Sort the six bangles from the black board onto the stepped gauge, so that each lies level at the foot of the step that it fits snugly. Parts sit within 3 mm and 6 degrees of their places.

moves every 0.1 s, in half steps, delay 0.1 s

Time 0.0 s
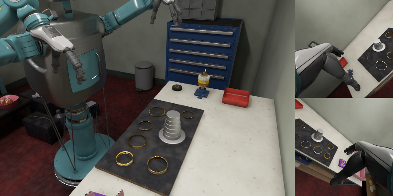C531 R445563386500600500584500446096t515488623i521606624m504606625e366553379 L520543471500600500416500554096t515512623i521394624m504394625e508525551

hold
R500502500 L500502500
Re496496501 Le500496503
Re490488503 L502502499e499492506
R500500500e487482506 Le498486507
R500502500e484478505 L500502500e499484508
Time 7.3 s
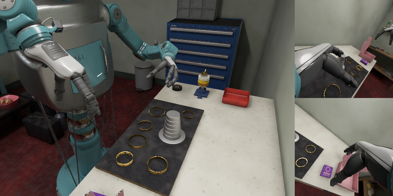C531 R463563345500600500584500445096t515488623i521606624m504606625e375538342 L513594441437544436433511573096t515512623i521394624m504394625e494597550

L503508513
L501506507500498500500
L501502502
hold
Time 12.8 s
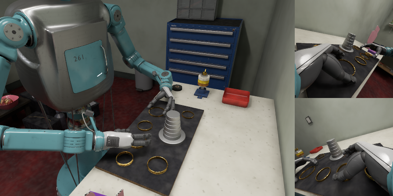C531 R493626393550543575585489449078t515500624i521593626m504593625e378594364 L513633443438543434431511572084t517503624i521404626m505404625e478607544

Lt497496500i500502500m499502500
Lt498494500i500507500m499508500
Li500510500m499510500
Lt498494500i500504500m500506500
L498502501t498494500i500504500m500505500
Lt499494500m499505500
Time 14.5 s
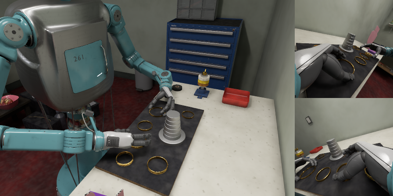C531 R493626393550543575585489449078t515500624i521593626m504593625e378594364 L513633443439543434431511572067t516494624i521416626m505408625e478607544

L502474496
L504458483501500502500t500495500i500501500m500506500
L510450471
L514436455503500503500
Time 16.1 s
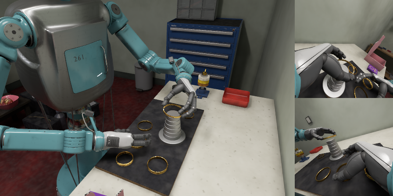C531 R493626393550543575585489449078t515500624i521593626m504593625e378594364 L526603401435543438431500572066t516494624i521417626m504409625e504599509

hold
Li500496500
Li499497500m500505500
Li500496500
Li500496500
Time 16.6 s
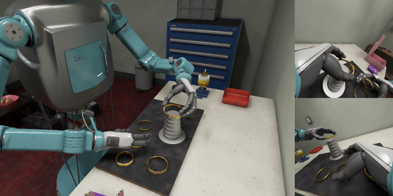C531 R493626393550543575585489449078t515500624i521593626m504593625e378594364 L526603401435543437431500572067t515494624i521415626m504409625e504599509

hold
Li500496500
Li500496500
hold
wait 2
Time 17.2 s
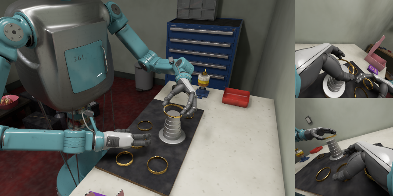C531 R493626393550543575585489449078t515500624i521593626m504593625e378594364 L526603401435543437431500572071t515494624i521408626m504408625e504599509

L500526500i500494499
L497552500
L497564500i500494499
L498562501i500494499
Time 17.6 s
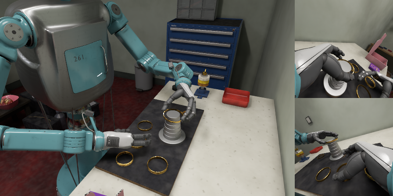C531 R493626393550543575585489449078t515500624i521593626m504593625e378594364 L525610401435543438431500572073t515493624i521403625m504408625e502600509

L501562502i500494499
L500560500i500494498
L502542499504500502500
L502522499507500505500
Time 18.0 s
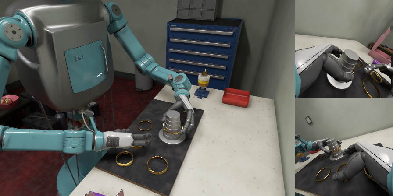C531 R493626393550543575585489449078t515500624i521593626m504593625e378594364 L525622401435543438431500572076t515493624i521396623m504408625e498603508

L502512499
L500512500
L498508501
R498502501 L498506504497500497500
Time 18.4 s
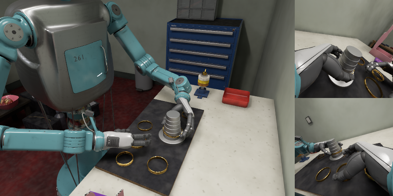C531 R493626393550543575585489449078t515500624i521593626m504593625e378594364 L525625401434544439431497572077t515493624i521395623m504408625e498602506

R494510499 L498506504490500490500
R492520496 L497510503483498483500
R493526498 L497512503486498486500
R494528499 L497512500492500494500
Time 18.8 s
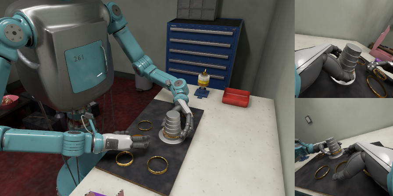C531 R491629393550543575585489449078t515500624i521593626m504593625e377596366 L525627401438544435431508572077t515493624i521395623m504408625e496604507

R497522500 L500512500
R500516500498500501500 L500512500
L500508500
R500506500
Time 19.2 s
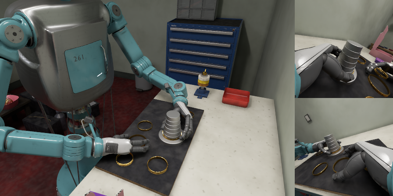C531 R491633393550543575585489449078t517500624i521593626m504593625e376599370 L525630401438543434431511572077t515493624i521395623m504408625e494605506

hold
Rt497501500
Rt497504500i500498500m499497500 Lt500496500i500499500m500504500
R500502500t498506500i500492500m499495500 Lt500499500m500501500
Ri500496500 Lt500501500m500499500
R500500500t498506500i500496500 Lt500501500i500499500m500499500
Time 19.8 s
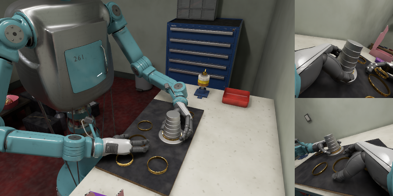C531 R491633393550543575585489449075t517501624i521591626m505593625e376599370 L525630401438543434431511572078t515494624i521394623m504408625e494605506

Rt498505500i500496500m499495500 Lt500502500i500498500m500498500
Rt499505500m500495500 Lt500503500i500497500m500497500
Rt499504500m500495500 Lt500503500m500497500
Rt499501500i500501500m500499500 Lt500506500i500504501m500499500
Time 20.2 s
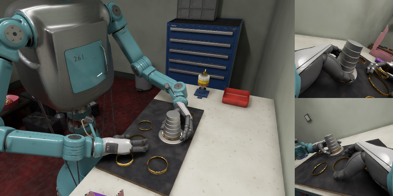C531 R491633393550544575585489449066t516507624i521585626m504590625e376599370 L525630401438543434431510572082t515496624i521392622m504406625e494605506

Rt499505500i500498500m500499500 Li500507501
Li500510502m500501500
Rt499506500i500497500m499498500 Lt500501500i500509502
Ri500498500m499496500
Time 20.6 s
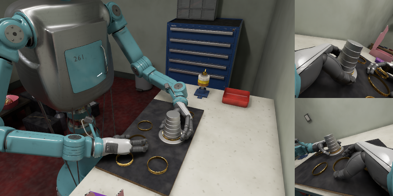C531 R491633393550544575585489449064t516508624i521583626m505590625e376599370 L525630401438543434431511572085t515501624i521398624m504405625e494605506

Ri500498500 Li500504501
L500498500502500499500i500502500
L500482500505502493500
L499462498510504487500
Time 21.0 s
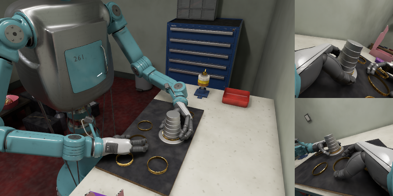C531 R491633393550544575585489449062t516509624i521581626m504590625e376599370 L525629401439544434431510572082t515501624i521404625m504405625e494605506

L500438497518506480500
R500500500 L497418497521506475500
R501488502 L497408497524506473500
R504472502 L497410500526508471500
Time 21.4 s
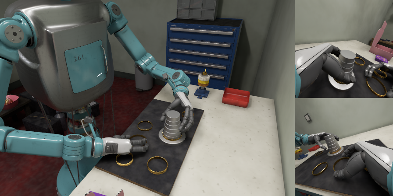C531 R491633393550544575585489449062t516509624i521580626m504590625e376599370 L525618401443559442435512575082t515501624i521405625m504405625e501601509

R513456503e517456448 L495424507524508473500
R520448502501500502500e526444437 L493440516521506475500
R525434505503498503500e524464463 L487460531519506476500
R533424509504498505500e520500496 L481478549519506476500
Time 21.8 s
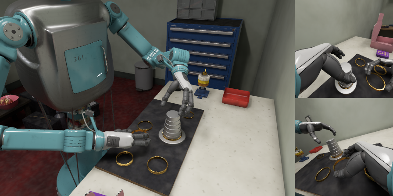C531 R493625393550544575585489449062t515509624i521580626m504590626e379591361 L524602403455578456441511580082t515501624i521405625m504405625e510593509

R540420511504500505500e529518513 L475492562521508475500
R557422510504502505500e550520513 L473504568524508475500
R574428512505502506500 L473512568525508474500
R592454518505502506500 L472524570526508471500
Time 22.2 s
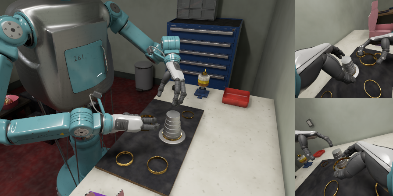C531 R502608395548544576586493449062t515509624i521580626m504590626e386592361 L520600416469591471446509584082t515501624i521405625m504405625e514590516

R596480520504500505500 L473534568526508471500
R582498518501500504500 L474542566526508471500
R559504512501500504500 L476546559525508474500
R529504507 L478540546519506479500
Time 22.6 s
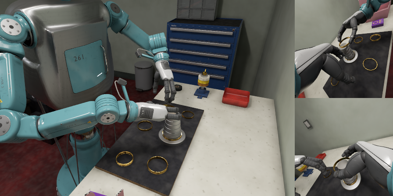C531 R521602399546543577586498449062t515509624i521580626m504590626e406594365 L516607431489599489452504588082t515501624i521405625m504405625e514589525

L487528531514504486500
R500502500 L491514515
L498504504503502497500
hold
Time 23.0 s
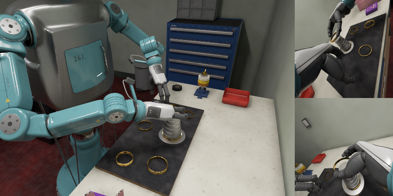C531 R524603400546544577586499449062t515509624i521580626m504590626e410594367 L513613439500600500455500589082t515501624i521405625m504405625e513589529

hold
Rt500505500i500504500m501495499
hold
hold
Rt500506500i500504500
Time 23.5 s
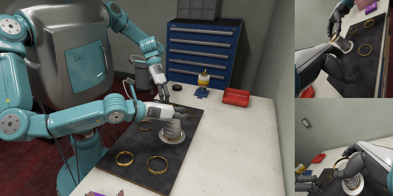C531 R524603400546544577586499449063t515509624i521583626m504590625e410594367 L513614439500600500455500590082t515501624i521405625m504405625e513589529

Ri500504500
hold
Ri500504500
Ri500504500m500495500
hold
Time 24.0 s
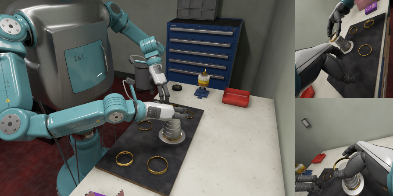C531 R524603400546544577586499449065t516509624i521588626m504590625e410594367 L513614439500600500455500590082t515501624i521405625m504405625e513589529

hold
hold
R499530498i500506499 Lt500495500i500506500m500505500
R499560498
R500576500i500506499 Lt500495500m500505500
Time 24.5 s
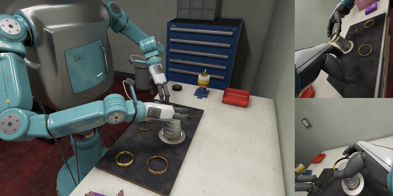C531 R524605400546544577586499449067t516509624i521592626m504590625e409595367 L513613439500600500455500590080t515501624i521406625m504406625e513589529

R502570499i500506499 Lt500495500i500503500m500501500
R502550499503502503500i501506499 Lt500499500i500501500m500501500
R502526499504502505500i501506499
R502514499504500505500 Li500499500
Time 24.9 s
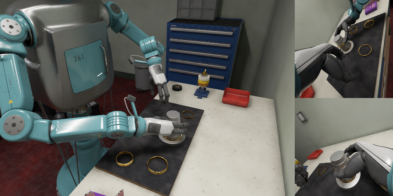C531 R525619400546543577586500449071t516509624i521600624m504590625e409597370 L513614439500600500455500590069t515495624i521411625m504410625e513589529

R500512500
R498508501498500501500
R496506501497500497500
R496506501493500488500
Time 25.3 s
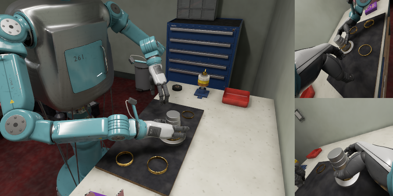C531 R525621400545543578586503449073t516509624i522604624m504590625e409597370 L513614439500600500455500590070t515496624i521411625m504410625e513589529

R494510502486500480500
R497512503489500483500
R500512500494500492500
R502514499e502496496
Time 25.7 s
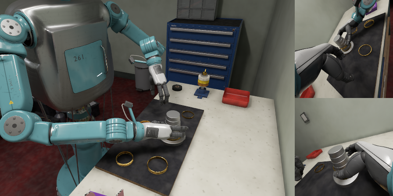C531 R524623400550544575586490449073t516509624i522604624m504590625e407598371 L513614439500600500455500590070t515496624i521411625m504410625e513589529

R500516500e503496497
R500512500e502500499
hold
R500502500500500500500
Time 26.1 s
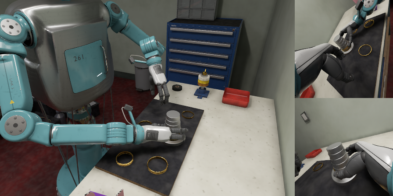C531 R524626400550544575585489449073t516509624i522604624m504590625e408598370 L513614439500600500455500590070t515496624i521411625m504410625e513589529

hold
R500502500
hold
Rt499504500i500504499m500496500
Rt500501500i500501500m500499500
Rt500499500m500501500
Rt500499500i500499500m500501500
Rt499498500i500501500m500502500
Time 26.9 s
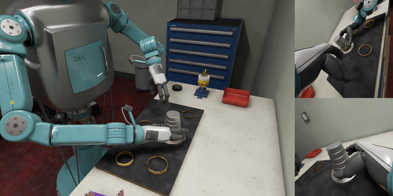C531 R524626400550544575585489449075t517508625i522605624m504591625e408598370 L513614439500600500455500590070t515496624i521411625m504410625e513589529

Ri500501500
R500496500i500499500
R501480502494498502500t500495500i500495501
R501458502487496506500t499495500i499492501
R503430503478494511500t499495500i499491501
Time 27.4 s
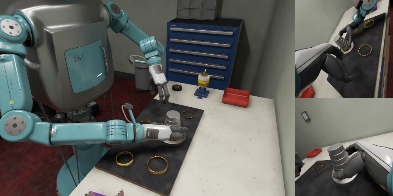C531 R524624400549547574586488451078t516505625i522603624m504592625e408598370 L513614439500600500455500590070t515496624i521411625m504410625e513589529

R501412502470494517500i499492501
R503404497466494518500i500495501
R500410490466494518500i500497501
R489436468466494518500e526440456
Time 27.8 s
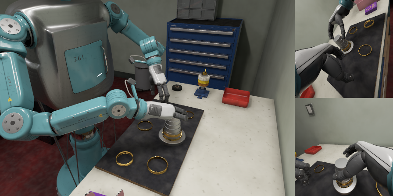C531 R524606400539567563589488457077t515501625i521594625m504592625e412594367 L513614439500600500455500590070t515496624i521411625m504410625e513589529

R477464444466492518500
R473490429466492518500
R473508426466492518500
R475526432466492518500
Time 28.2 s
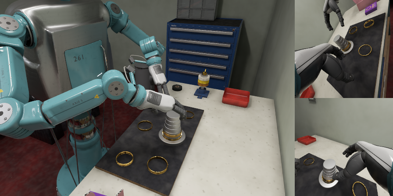C531 R519601387527585546593490464077t515501625i521593626m504592625e414582358 L513614439500600500455500590070t515496624i521411625m504410625e513589529

R476540439466492518500
R479556450466492518500
R483568454466494518500
R484576459466494518500
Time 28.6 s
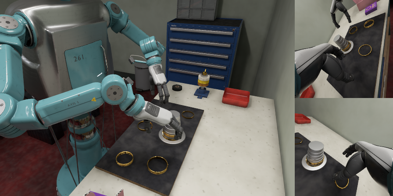C531 R514611374513596524596494471077t515501625i521593626m504592625e413577354 L513614439500600500455500590070t515496624i521411625m504410625e513589529

R484578464467494517500
R487564472473494514500
R491544479480496511500
R495522488
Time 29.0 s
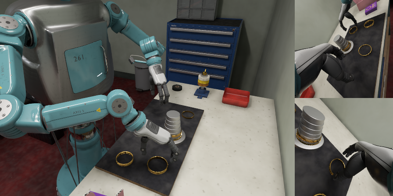C531 R510625366501600503597500476077t515501625i521593626m504592625e414579355 L513614439500600500455500590070t515496624i521411625m504410625e513589529

hold
hold
hold
R501516502t500501500m500499500
R501532502499498498500t500505500i500497500m500498500
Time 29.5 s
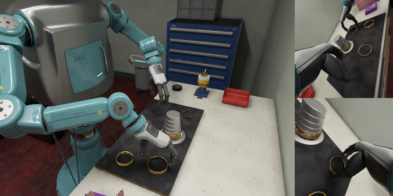C531 R510627365500600500597500476077t515501625i521593626m504592625e414579356 L513614439500600500455500590070t515496624i521411625m504410625e513589529

R500532500t500501500i500501500m500499500
R500522500500500500500t500505500i500497500m500498500
R500512500t500498500i500500499m499500500
Ri500499500
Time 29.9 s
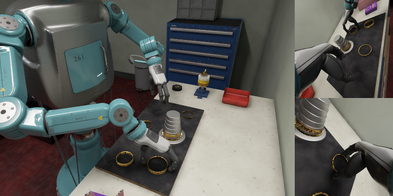C531 R510633365500600500597500477073t515504625i521592626m504591625e414581357 L513614439500600500455500590070t515496624i521411625m504410625e513589529

hold
Rm500501500
Rt500501500i500497500m500497501
Rt500503500i500491500m500495501
Ri500491500
R497504500t500503500i500496500m500495500
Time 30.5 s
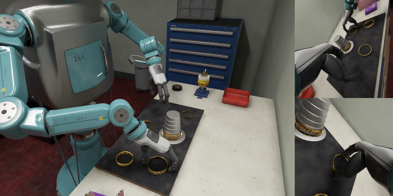C531 R510633365501600500597499477070t515505625i521588626m504590625e414581357 L513614439500600500455500590070t515496624i521411625m504410625e513589529

Rt500499500i500501500
hold
Rm500495500
Rm500495500
hold
Rt500501500m500499500
Rt500505500i500497500m500499500
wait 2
Rt500504500i500497500m500497500
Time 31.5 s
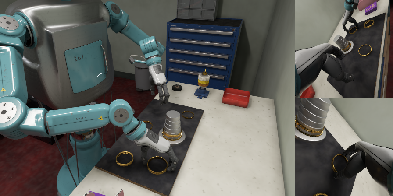C531 R510633365501600500597499477064t515506625i521585626m504587625e414582357 L513614439500600500455500590070t515496624i521411625m504410625e513589529

hold
Rt500504500
R497502500
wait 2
R500490500
R500476503
R505460509t501505500i500496500m500498500e511480491
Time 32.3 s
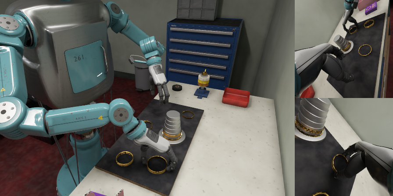C531 R510632365500600500597500477063t515507625i521585626m504585625e414581357 L513614439500600500455500590070t515496624i521411625m504410625e513589529

R511450520500498503500
R517436533501496504500
R520424546502496506500
R522418552501496507500
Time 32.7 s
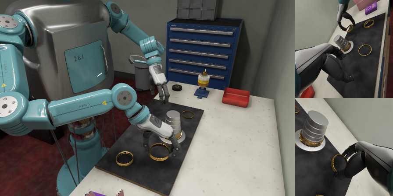C531 R512620370498600500598502478063t515507625i521585626m504584626e418577356 L513614439500600500455500590070t515496624i521411625m504410625e513589529

R524420555501494507500
R529434567502494506500
R534452576502494506500
R537476586501496507500
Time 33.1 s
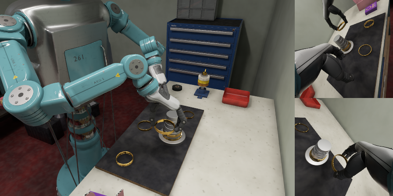C531 R518605383494600501598506482063t515507625i521585626m504584626e429571359 L513614439500600500455500590070t515496624i521411625m504410625e513589529

R538492585499496506500
R530502568500496503500e544492539
R520504546
R509502524
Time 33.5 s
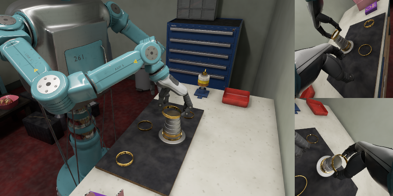C531 R524603399490599501598510485063t515507625i521585626m504584626e441569368 L513614439500600500455500590070t515496624i521411625m504410625e513589529

hold
hold
R500500500
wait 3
R503504497
R507512496
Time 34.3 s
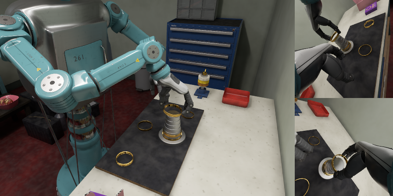C531 R525603401490600501598510485063t515507625i521585626m504584626e443569370 L513614439500600500455500590070t515496624i521411625m504410625e513589529

R506526498
R502538499
R499548498
R500550500
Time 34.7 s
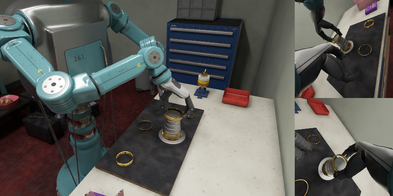C531 R526608401490600501598510485063t515507625i521585626m504584626e442571371 L513614439500600500455500590070t515496624i521411625m504410625e513589529

R500538500
R500524500
R500514500
R500512500
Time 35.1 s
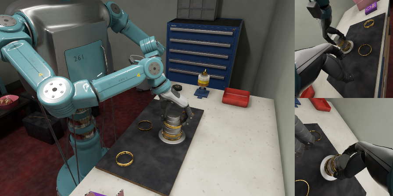C531 R526616401490600501598510485063t515507625i521585626m504584626e441574372 L513614439500600500455500590070t515496624i521411625m504410625e513589529

R498508501500500497500
R496504501501500494500
R494504499500500490500
R496506501497500487500
